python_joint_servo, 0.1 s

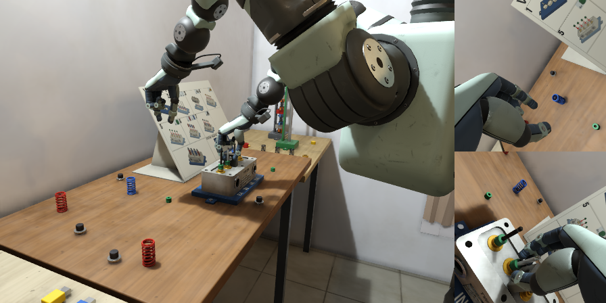R joints 120 13 54 110 35 15 -31, 484 18 98, 1 -1 -100, 81 58 0, 17, tips 13 25 104, 20 53 106, 6 55 107, -8 34 56. L joints 151 24 34 117 48 -1 3, 511 199 216, -1 0 -100, -98 -22 1, 13, tips 12 -21 104, 13 -57 106, 5 -36 62, -8 -33 55. Torso joints 714. Base. Camera -137 584 350, 72 -64 -27, -66 -75 3
right.servo_j([2.091, 0.225, 0.943, 1.927, 0.611, 0.254, -0.547])
right.gripper.move(0.017)
right.move_thumb(0.013, 0.025, 0.104)
right.move_index(0.020, 0.053, 0.106)
right.move_middle(0.006, 0.055, 0.107)
right.move_ring(-0.008, 0.034, 0.056)
left.servo_j([2.635, 0.420, 0.593, 2.050, 0.836, -0.020, 0.049])
left.gripper.move(0.013)
left.move_thumb(0.012, -0.021, 0.104)
left.move_index(0.013, -0.057, 0.106)
left.move_middle(0.005, -0.036, 0.062)
left.move_ring(-0.008, -0.033, 0.055)
torso.move(0.714)
base.move(0.000, 0.000, 0.000)

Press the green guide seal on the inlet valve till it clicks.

right.servo_j([2.061, 0.208, 0.929, 1.898, 0.593, 0.265, -0.563])
right.move_thumb(0.013, 0.024, 0.104)
right.move_index(0.020, 0.054, 0.105)
right.move_middle(0.005, 0.054, 0.106)
left.servo_j([2.634, 0.420, 0.593, 2.051, 0.836, -0.018, 0.051])
left.move_thumb(0.013, -0.021, 0.104)
left.move_ring(-0.008, -0.034, 0.055)
